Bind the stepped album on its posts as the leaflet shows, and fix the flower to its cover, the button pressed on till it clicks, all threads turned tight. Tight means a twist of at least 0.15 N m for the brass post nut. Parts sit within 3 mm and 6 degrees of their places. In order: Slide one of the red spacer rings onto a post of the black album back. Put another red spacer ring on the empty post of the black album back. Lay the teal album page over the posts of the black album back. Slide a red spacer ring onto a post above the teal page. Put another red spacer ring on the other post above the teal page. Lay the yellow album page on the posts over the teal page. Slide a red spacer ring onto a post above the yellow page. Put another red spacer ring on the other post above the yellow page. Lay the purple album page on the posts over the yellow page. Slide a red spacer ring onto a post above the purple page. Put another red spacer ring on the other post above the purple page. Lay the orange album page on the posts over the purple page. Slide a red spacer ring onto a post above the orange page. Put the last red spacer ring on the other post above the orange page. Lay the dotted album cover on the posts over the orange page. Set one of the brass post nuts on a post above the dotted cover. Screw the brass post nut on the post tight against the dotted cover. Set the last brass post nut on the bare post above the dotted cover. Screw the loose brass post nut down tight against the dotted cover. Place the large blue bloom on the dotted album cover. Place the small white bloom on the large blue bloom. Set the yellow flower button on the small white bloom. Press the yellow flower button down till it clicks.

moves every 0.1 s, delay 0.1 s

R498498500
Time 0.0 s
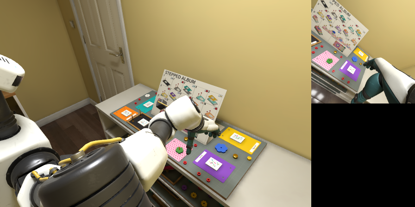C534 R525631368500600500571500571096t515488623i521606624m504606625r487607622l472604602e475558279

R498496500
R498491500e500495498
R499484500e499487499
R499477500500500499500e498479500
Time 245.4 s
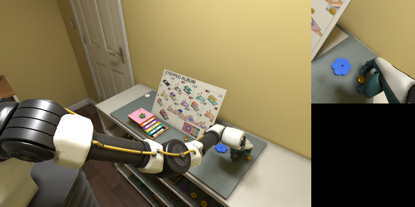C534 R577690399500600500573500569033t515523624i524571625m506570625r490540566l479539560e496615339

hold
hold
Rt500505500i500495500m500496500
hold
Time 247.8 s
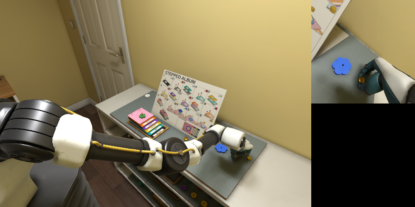C534 R577690399500600500573500569012t514530625i524557626m505558625r490541558l479540553e496615340

Ri498490496r499501499l500501498
hold
hold
Rr500501499l500501500
hold
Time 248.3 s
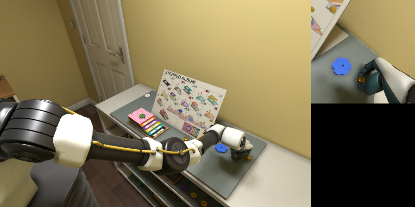C534 R577690399500600500573500569012t514530625i524556626m505558625r490542557l478541551e496615340

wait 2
Rt503516495i498492497m500494497
Rt501506499i499497499m500498499
Rt500499500i500501500m500501500
Rt500497500i500503500m500503500
Rt500495500i500505500m500504500
Rt501489499i500515499m500512499r500499504l500500502
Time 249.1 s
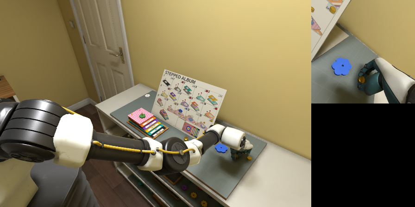C534 R577690399500600500573500569016t514528625i524559626m505561625r490542556l478542551e496615340

Ri500516499m500511500l501498505
R497497499t501491499i499514499m501507500r500497505l500499503
Rt501496500i499502500r500499505l501498505
Rt501503500i500497500r500500505
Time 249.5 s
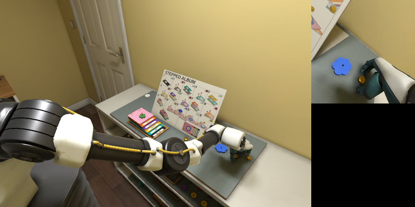C534 R577690399500600500573500569041t515518624i524575625m506571625r490540561l478541555e496615340

Rt500505501i500496501
Rr500500502l500500502
Rt500503500i500499500
Rt500506499i500497499m500497499
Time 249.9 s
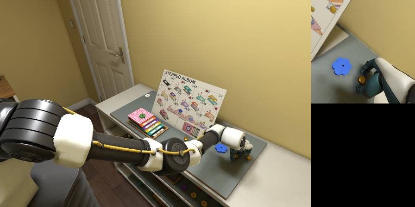C534 R577690399500600500573500569035t515521625i524572626m506571625r490540565l479539559e496615340

Rt500501500i500499500m500499500
hold
R497497498
Rm500501500
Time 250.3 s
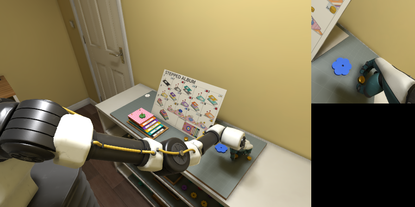C534 R577690399500600500573500569032t515523624i524570625m506570625r490540566l478539559e496615340

hold
hold
R498491499
R498485498
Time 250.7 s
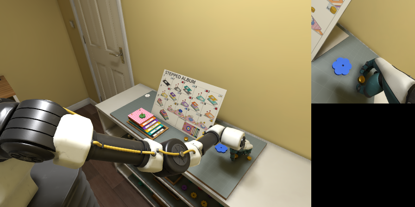C534 R577690399500600500573500569033t515523625i524570625m506571625r490540566l478539559e496616339

R498482498
R498485498
R498490499
hold
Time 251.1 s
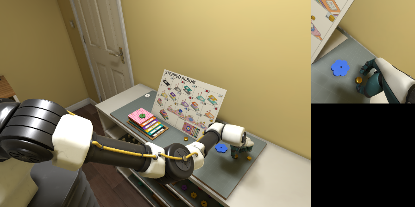C534 R577685399500600500573500569033t515523625i524570625m506571625r490540566l478539559e498615334

hold
hold
hold
R498503499
R499508499501499500500
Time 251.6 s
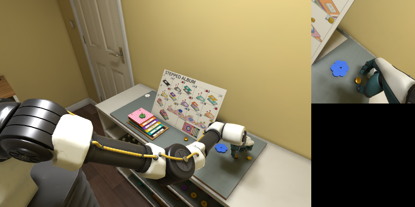C534 R577684399500600500573500569033t515523625i524570625m506571625r490540566l478539559e498615333

R498510499
R498508499
R497507499
R497504500
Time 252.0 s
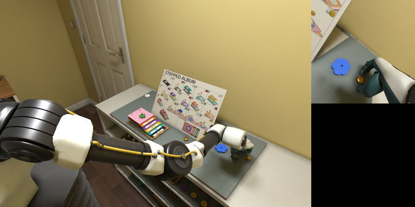C534 R577689399500600501572500569033t515523625i524570625m506571625r490540566l478539559e496615337

hold
hold
R498499498t500506500i500495500m500495500
hold
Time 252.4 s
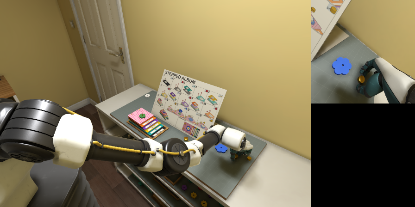C534 R577690399500600501572500569033t515523624i524570625m506571625r490540566l478539559e496615340

Rt500506500i500495500
Rt500507499i500494500m500495500
Rt500508499i500495500
R498499500500500499500i500494500m500495500
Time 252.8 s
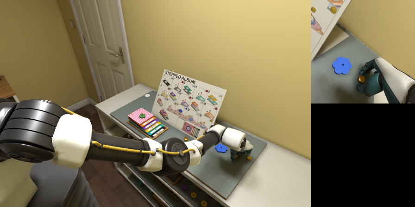C534 R577690399500600500572500569025t515524625i524564626m506565625r490540566l478539559e496615340

Ri500494499m500495500
Rt500506499i500494499m500495500
R498499499t500502500i500498500m500495500
Rt501506499i499499500m500499500
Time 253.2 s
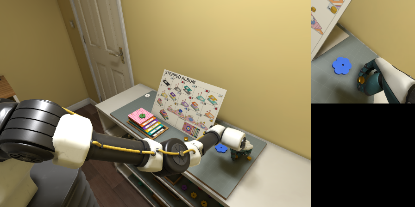C534 R577690399500600500572500569016t515527625i524558625m506559625r490540566l478539559e496615339

Rt501513497i499496499m500497498r500500498l501500498
Rt502520494i498493497m499494496r500500497
Rt502521494i499492497m499493496l501500497
Ri498491497m499492497r500500497
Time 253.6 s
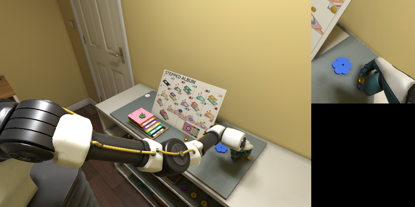C534 R577690399500600500572500569013t515529625i524557625m506558625r490540564l479539558e496615339

Rr500500497l500500498
Rr500500497l500500498
Rr500500497l500500498
hold
